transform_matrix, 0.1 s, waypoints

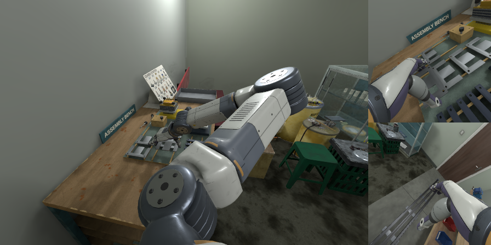R 625 1 275, 0 0 -100, 100 0 0, 96, tips 15 -12 123, 21 106 124, 4 106 125, -13 107 122, -28 104 102. L 58 689 72, 12 24 -96, 88 -48 -1, 96, tips 15 9 123, 23 -121 117, 3 -110 126, -13 -106 122, -38 -122 87. Base. Head 83 31. Camera 61 89 557, 10 85 -52, 99 -12 0
right matrix: 0.000 1.000 -0.001 0.625 1.000 0.000 0.000 0.001 0.000 -0.001 -1.000 0.275; gripper: 0.096; thumb: 0.015 -0.012 0.123; index: 0.021 0.106 0.124; middle: 0.004 0.106 0.125; ring: -0.013 0.107 0.122; little: -0.028 0.104 0.102
left matrix: 0.470 0.875 0.117 0.058 0.842 -0.484 0.240 0.689 0.267 -0.014 -0.964 0.072; gripper: 0.096; thumb: 0.015 0.009 0.123; index: 0.023 -0.121 0.117; middle: 0.003 -0.110 0.126; ring: -0.013 -0.106 0.122; little: -0.038 -0.122 0.087
base: 0.000 0.000 0.000
head: 1.450 0.549

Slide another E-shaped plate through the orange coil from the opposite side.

right matrix: 0.000 1.000 -0.001 0.624 1.000 0.000 0.000 0.001 0.000 -0.001 -1.000 0.275
left matrix: 0.473 0.875 0.107 0.100 0.844 -0.484 0.231 0.738 0.254 -0.019 -0.967 0.141; gripper: 0.094; thumb: 0.014 0.002 0.124; index: 0.023 -0.123 0.115; middle: 0.004 -0.106 0.127; ring: -0.012 -0.102 0.123
head: 1.441 0.551
